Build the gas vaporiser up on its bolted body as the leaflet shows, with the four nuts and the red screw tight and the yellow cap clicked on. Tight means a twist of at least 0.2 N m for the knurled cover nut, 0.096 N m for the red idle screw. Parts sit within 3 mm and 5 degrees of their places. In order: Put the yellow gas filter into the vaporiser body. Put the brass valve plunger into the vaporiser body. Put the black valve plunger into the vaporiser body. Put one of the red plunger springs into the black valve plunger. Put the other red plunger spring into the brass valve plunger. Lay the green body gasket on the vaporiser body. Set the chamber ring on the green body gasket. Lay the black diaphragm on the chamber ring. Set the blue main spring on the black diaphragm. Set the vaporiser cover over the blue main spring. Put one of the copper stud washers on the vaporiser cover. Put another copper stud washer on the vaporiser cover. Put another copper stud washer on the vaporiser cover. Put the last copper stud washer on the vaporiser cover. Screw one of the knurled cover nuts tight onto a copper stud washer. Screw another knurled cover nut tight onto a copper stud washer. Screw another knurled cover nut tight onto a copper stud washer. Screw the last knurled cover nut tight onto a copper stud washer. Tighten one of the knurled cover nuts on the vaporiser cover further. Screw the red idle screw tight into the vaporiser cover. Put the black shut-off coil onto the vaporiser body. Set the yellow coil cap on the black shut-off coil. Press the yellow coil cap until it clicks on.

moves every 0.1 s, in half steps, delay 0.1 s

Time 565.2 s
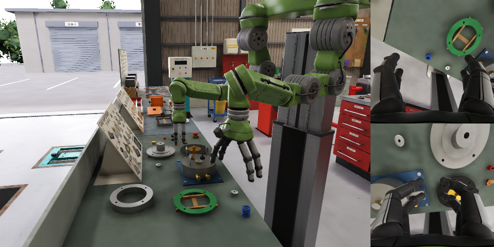C516 R493604540500600500496500600032t518476647i518524647m482523647r482476646e563547567 L537584421499600500438499578126t518574647i518426647m482426647r482574647e598533466

hold
hold
hold
hold
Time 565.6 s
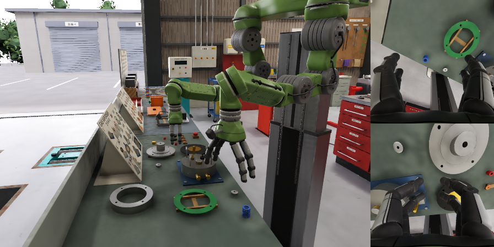C516 R490605540501600500496500600032t518476647i518524647m482523647r482476646e563547567 L534585422500600500438500578126t518574647i518426647m482426647r482574647e598533466

hold
hold
hold
R488506533500530500500t500501500i500499500m500499500
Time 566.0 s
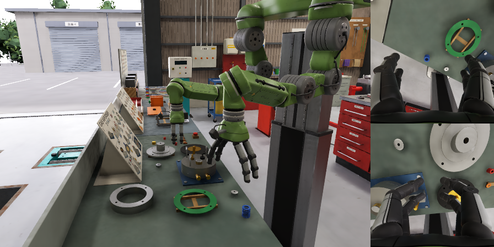C516 R491605540501600500496500600032t518476647i518524647m482523647r482476646e563547567 L535585421500600500438500578126t518574647i518426647m482426647r482574647e598533466

R484508562500558500500t500505499i500494499m500494499r500505499
R478510582500576500500t500503500i500498500m500498500r500502500
R474512585500580502500t500503499i500497499m500497499r500503499
R470514584500580502500t500499500i500501500m500501500r500500501
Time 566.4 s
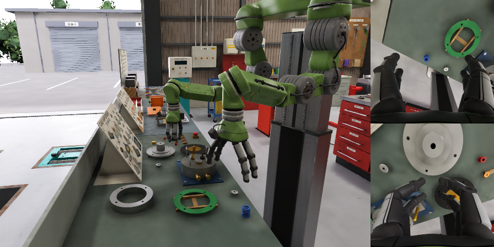C516 R486607554501600499543500590025t518480646i518520646m482520646r482479646e561549570 L535584422500600500438499578126t518574647i518426647m482426647r482574647e598533466

R469516582500580500500t500499500 L500500500
R469516582500580500500
R470514584502580502500
R472514585502580502500
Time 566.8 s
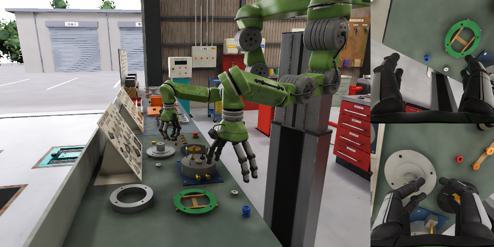C516 R480610569501600498581500558026t518479646i518521646m482521646r482478647e557551572 L535585422500600500438500578126t518574647i518426647m482426647r482574647e598533466

R474514583502580500500
R472514583502580500500
R470512584502580502500
R472514583500580502500
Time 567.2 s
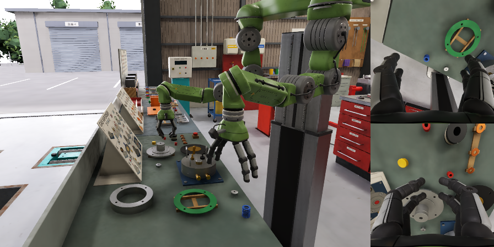C516 R473614587501600499600500505026t518479646i518521646m482521646r482479647e551552577 L535585422500600500438499578126t518574647i518426647m482426647r482574647e598533466

R471514581500580502500
R471514581502580500500
R473516579502578502500
R482524561502564502500
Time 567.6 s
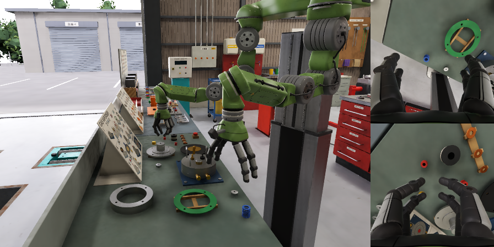C516 R467617603500600499586499450026t518479646i518521646m482521646r482479647e543552583 L535585422500600500438500578126t518574647i518426647m482426647r482574647e598533466

R491528536502546502500
R497518515502524502500
R501506504
hold
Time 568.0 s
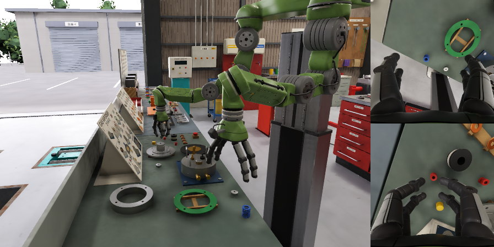C516 R464622611500600500569500427026t518479646i518521646m482521646r482479647e538552587 L535585422500600500438500578126t518574647i518426647m482426647r482574647e598533466

R504498497500500500500
hold
R502500500
R504510499
R506522499
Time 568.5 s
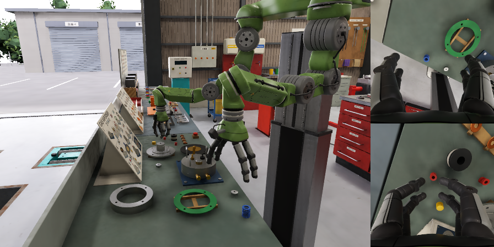C516 R464622611500600500568500427026t518479646i518521646m482521646r482479647e538552587 L535585422500600500438500578126t518574647i518426647m482426647r482574647e598533466

R508524498
R504518501
R504510501
hold
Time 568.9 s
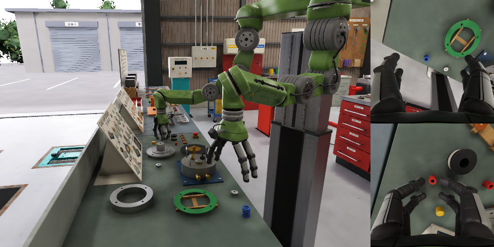C516 R465627611500600500569500427026t518479646i518521646m482521646r482479647e538553587 L535585422500600500438500578126t518574647i518426647m482426647r482574647e598533466

hold
hold
Rr500501499
R504500497
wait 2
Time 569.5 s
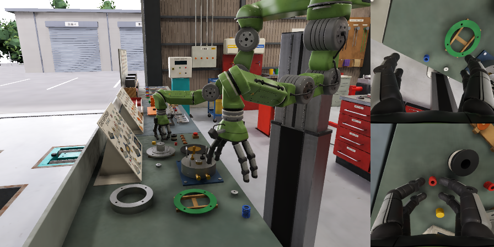C516 R465627611500600500569500427026t518479646i518521646m482521646r482480646e538553587 L535585422500600500438500578126t518574647i518426647m482426647r482574647e598533466

R504498499i500500501
Rr500499501
Rt500502500i500498500m500498500r500501500
Rt500504500i500495500m500496500r500504500
Rt500504500r500505500
Rt500504500i500495500m500496500r500504500
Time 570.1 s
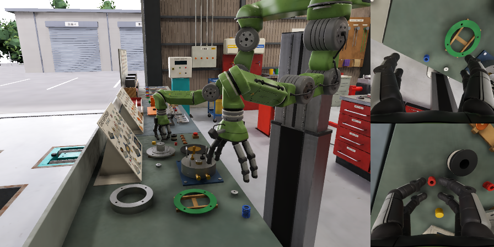C516 R465627610500600500569500427020t518482646i518518646m482518646r482482646e538553587 L535585422500600500438500578126t518574647i518426647m482426647r482574647e598533466

Rt500504500i500495500m500496500r500504500
Rt500504500i500495500m500496500r500505500
Rt500504500i500495500m500496500
Rt500499500i500501500m500496500r500505500
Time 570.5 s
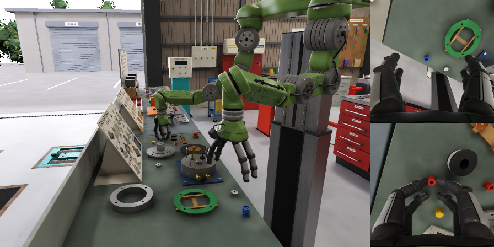C516 R465627610500600500569500427013t518485647i518514647m482514646r482487646e538553587 L535585422500600500438500578126t518574647i518426647m482426647r482574647e598533466

Ri500501500m500496501r500505500
Rm500496500r500505500
Rm500495500r500505500
Rm500495500r500504500
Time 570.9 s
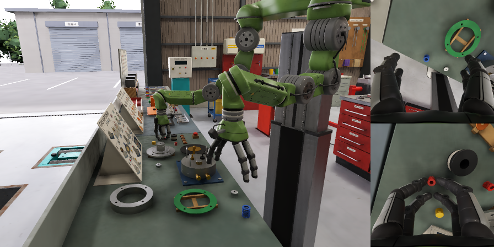C516 R465627610500600500569500427014t518484647i518514647m482509647r482492647e538553587 L535585422500600500438500578126t518574647i518426647m482426647r482574647e598533466

Ri500499500m500498500r500501500
Rt500505499i500493498m500495498r500505498
Rt500508497i500488496m500490495r500511495
Rt500510496i500486494m500487493r500514493
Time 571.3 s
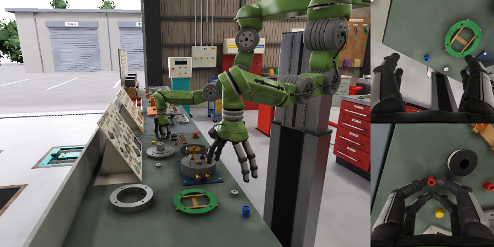C516 R465627610500600500569500427011t518486646i518513646m482507646r482494646e538553587 L535585422500600500438500578126t518574647i518426647m482426647r482574647e598533466

R502494500m500488494
R507476493500498500500
R513456481500492500500m500488494
R529452451500474500500
